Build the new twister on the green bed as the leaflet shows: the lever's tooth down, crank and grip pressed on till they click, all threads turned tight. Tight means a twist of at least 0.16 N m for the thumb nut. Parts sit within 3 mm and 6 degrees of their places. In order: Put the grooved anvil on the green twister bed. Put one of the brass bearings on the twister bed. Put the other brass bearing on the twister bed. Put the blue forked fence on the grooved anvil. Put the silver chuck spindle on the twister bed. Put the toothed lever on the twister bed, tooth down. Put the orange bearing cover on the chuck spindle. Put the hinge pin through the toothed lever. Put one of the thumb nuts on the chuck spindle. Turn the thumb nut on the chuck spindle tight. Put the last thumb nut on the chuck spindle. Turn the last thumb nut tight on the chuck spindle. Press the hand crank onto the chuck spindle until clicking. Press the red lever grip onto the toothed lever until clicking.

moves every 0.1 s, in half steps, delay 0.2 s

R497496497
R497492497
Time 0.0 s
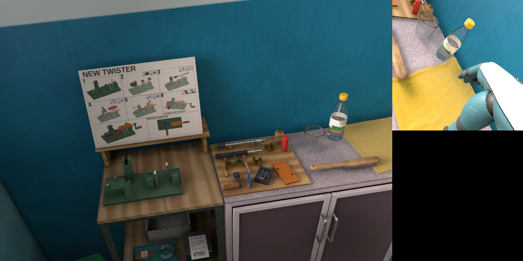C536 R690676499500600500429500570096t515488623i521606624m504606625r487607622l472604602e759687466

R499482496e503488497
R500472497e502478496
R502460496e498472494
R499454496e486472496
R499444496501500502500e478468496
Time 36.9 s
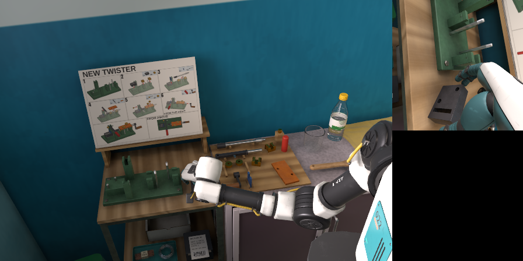C536 R489716462522593530419500559083t515498624i524596625m506596625r490541566l479539559e569679400

R511488512456500531500
R512490514456500531500
R513494512457502533500
R513496512458502531500
R512498514460500530500
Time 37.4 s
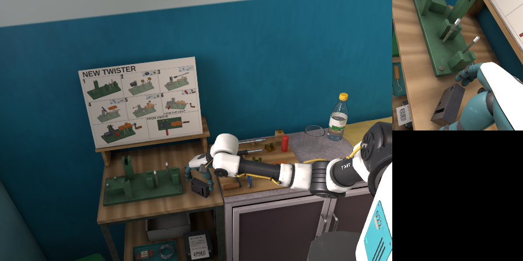C536 R491714464494599490419501559083t515498624i524596625m506596625r490541566l479539559e588669422

R512500514461500529500
R511502512464502526500
R511504512466502525500
R509504511469500522500
R508504509473500521500
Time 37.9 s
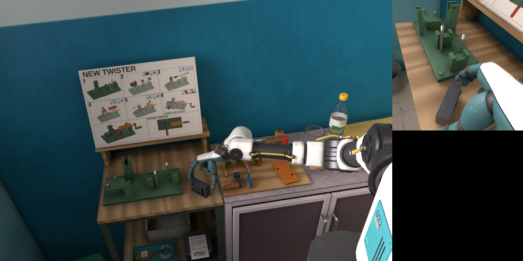C536 R493714466472587460419501559083t515498624i524596625m506596625r490541566l479539559e596659432

R507502508475502520500
R507504508472502519500
R507504508470500521500
R505506506469500522500
R505506506469500522500
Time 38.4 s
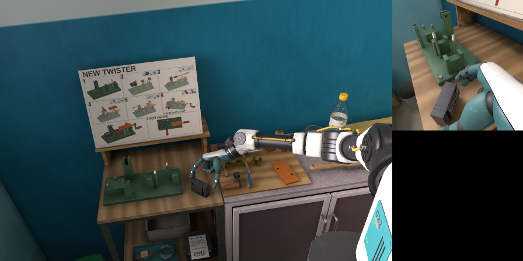C536 R494715468459571443420501559083t515498624i524596625m506596625r490541566l479539559e595655435

R507506505472500522500
R504500502482500516500
hold
hold
hold
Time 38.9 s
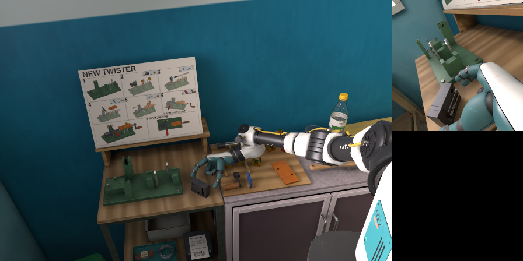C536 R495717470449550430420500559083t515498624i524596625m506596625r490541566l479539559e584656435

hold
R495504486500502500500
R489510475
R485514471
R485512474
R490506482
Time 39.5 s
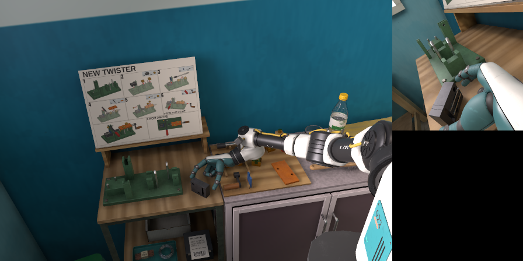C536 R494718468448550431420500560083t515498624i524596625m506596625r490541566l479539559e585657434

hold
hold
hold
Rt500505500i500495500m500495500
hold
Rt500505500i500495500m500495500
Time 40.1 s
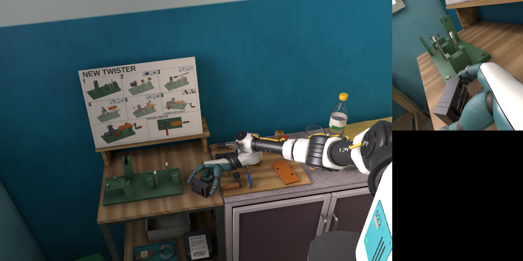C536 R491720465448550431420500560081t515499624i524595626m506595625r490541566l479539559e584659432

Rt500505500i500495500m500495500
Rt500505500i500495500m500495500
Rt500505500i500495500m500495500
Rt500505500i500501500m500500499
Rt500507500i499497500m500497499
R502496496t501524498i499488500m500488498r500500498l500500498
Rt502539493i498479499m500480497r500500497
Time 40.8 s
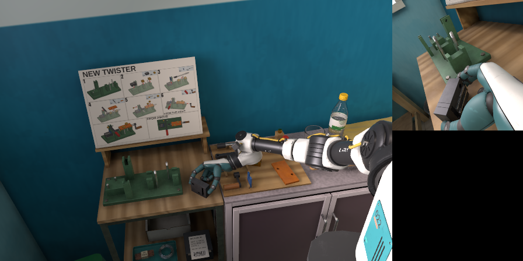C536 R491720465448550431420500560066t515507624i524589625m506589625r490541566l479539559e584659432

Rt503542490i498477498m499478496l501500497
Rt503543489i498476497m499477495r500500497
Rr500500497l501501498
Rl500500498
Rr500500497l500500498
R500494497
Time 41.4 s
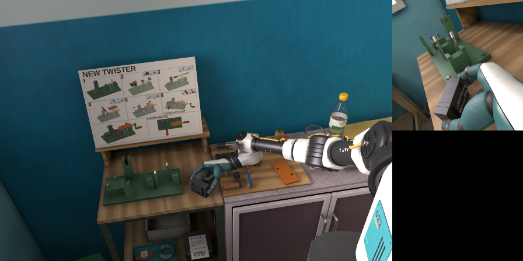C536 R491720465448550431420500560062t515509625i523587626m506587625r490541561l479540555e584659432

R500482497r500501497l500501498
R500466497
R493450492504496502500
R484442482508490501500t506543489r500501498l500501498
R461442462518480500500
R438446445531470499500
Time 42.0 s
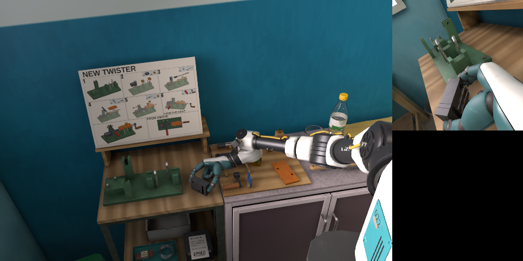C536 R491716464449551431420500559062t513509624i523586625m506587625r490541558l478541553e588657433

R421452434537464499500
R417462430541464498500
R414468429541468498500
R415470428544472499500
R415470428543474497500
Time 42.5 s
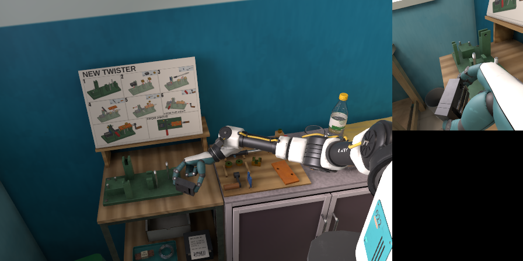C536 R475706451468570437407488534062t513509625i523586625m506587625r490542556l478541551e577661428

R418472428543476497500
R421472428541480498500
R426474432540484497500
R437476438536488498500
R452480452528490499500
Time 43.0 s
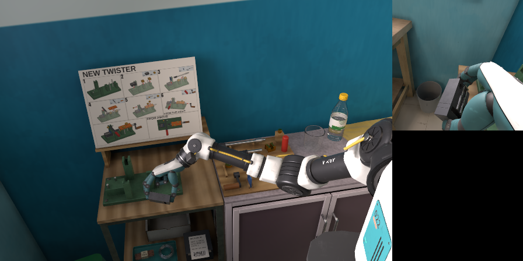C536 R456702436480588457402483510062t514509625i523586625m506587625r490542556l478541551e560666416

R475486471
R492488488506498500500
hold
hold
hold
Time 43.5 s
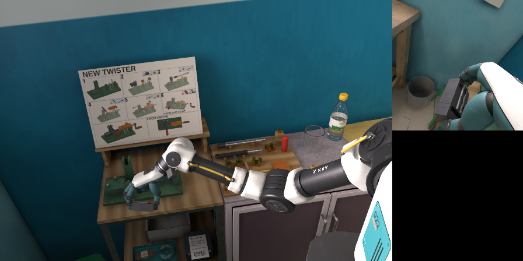C536 R446700427484595474401484500062t515509625i523586625m506586625r490542556l478541551e549667405

B503500500
B510499500
R499494498 B520497500
B529496500
B536496500
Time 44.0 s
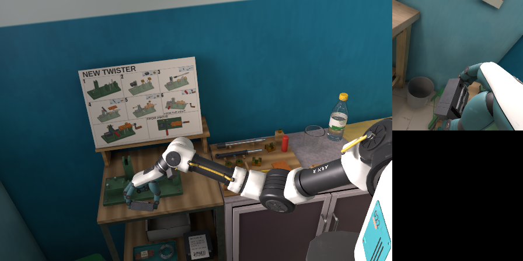C536 R445699427484595474401483500062t515509625i523586625m506586625r490542556l478541551e547667405

B540496500
B538495500
B533496499
B526497499
B517498500
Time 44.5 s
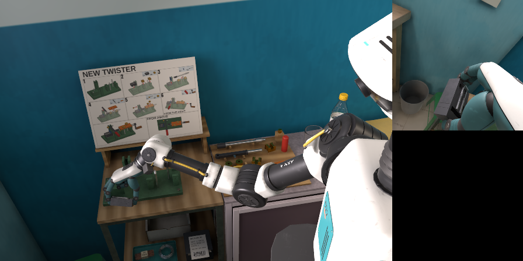C536 R426700434484595474401484500062t515509625i523586625m506586625r490542556l478541551e529667411

hold
hold
hold
hold
hold
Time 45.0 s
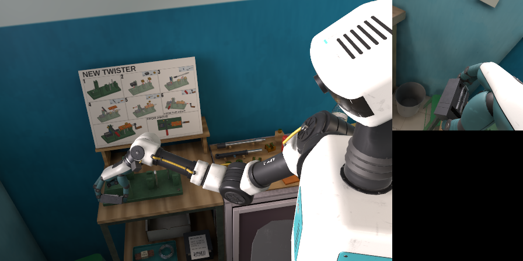C536 R420699436484595474401484500062t515509625i523586625m506586625r490542556l478541551e523667414

R479490516516498500500
R465482533533498498500
R454472548547496496500
R454474554556496494500
R462476563561496494500
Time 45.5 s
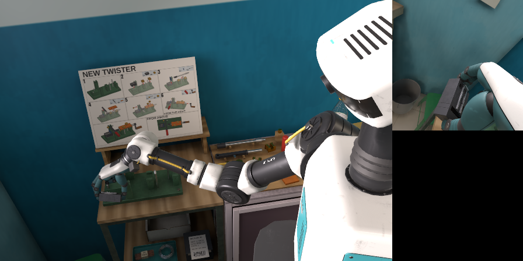C536 R416699439485597483401484498062t515509625i523586625m506586625r490542556l478541551e518665413

R474486568563496493500
R494500572559494491500
R508516570556494491500
R517530552543496494500
R516536534529498496500
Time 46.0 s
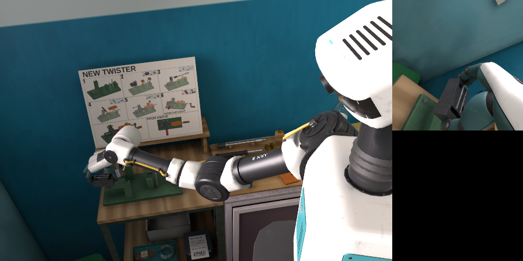C536 R408697457491595530401494488062t516509625i523586625m506586625r490542556l478541551e505655408

R512524514514498498500
Rt501544488i499477497m500479496r499501500
hold
hold
R503492497
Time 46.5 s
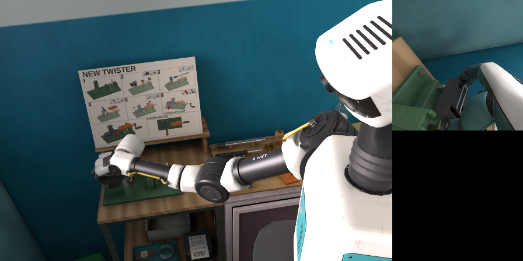C536 R411704466493587549401501485062t517509625i523586625m506586625r490542556l478541551e506656408

hold
R504492499
hold
hold
hold
hold
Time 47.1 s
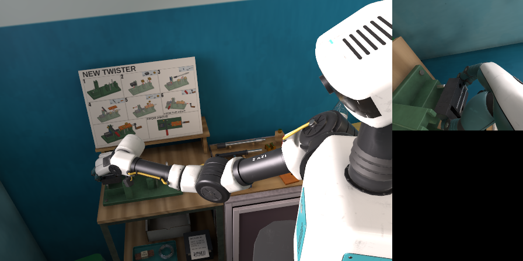C536 R411704467493587549401501485062t516509625i524586625m507587625r489543556l478541551e506657408

R505494496502500499500t500543488m499478495
R509496495503498497500
R508500493
R505502496
R502504496500500500500
R503504497
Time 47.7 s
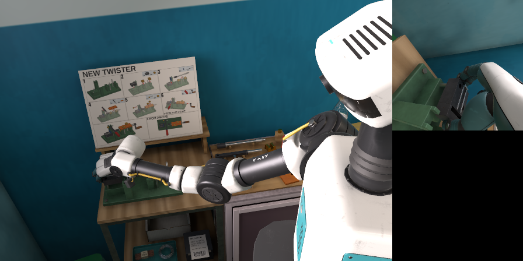C536 R412705466494586550401502484062t514509624i524586625m507587625r489543556l478541551e506657407

R502504496
R503508497
R503510497t503543489
R504508499
R505504496
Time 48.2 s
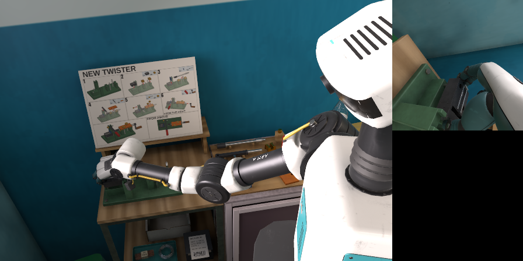C536 R411708466494587549401502485062t514509624i524586625m506587625r489543556l478541551e506656407

R505502496
R505500496
hold
hold
R504498499t502533494i499483499m499483498
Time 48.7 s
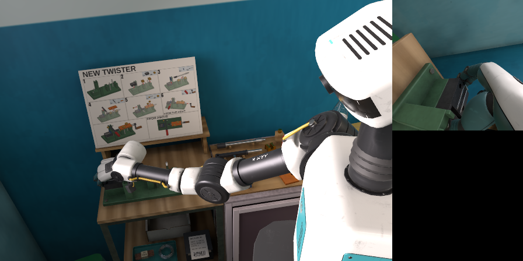C536 R411710466494587550401502485062t515509624i524586625m506587625r489543556l478541551e505656407

Rt500512500i500494500m500494500
Rt500499500i500501500m500501500
Rt499497500i500503500m500503500
Rt499496499i500505500m500505500
R503496497t499488499i500511500m500511500r500499502l500500503
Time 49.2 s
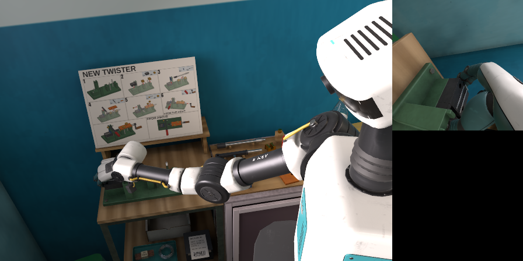C536 R412710467494586550401502484067t515507625i524589625m506589625r489543556l478541551e505656407

Rt500492500i500509500m500509500r500498506l500499503
Rt500496500i500501500m500502500r500499504l501498506
Rt500502500i499495500m500495500l501499504
Rr500500502l500500503
Ri500498500l500500502
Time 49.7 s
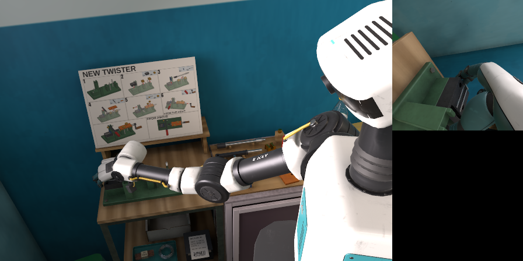C536 R412710467494587550401502485084t515498624i524597626m506597626r490541561l478540556e505656407

Rr500500502
Rr500500502
Rr500500502l501500501
hold
Rr500500502
Rl500499501
Rr500499501
hold
R502494496
R502480487
R503464479
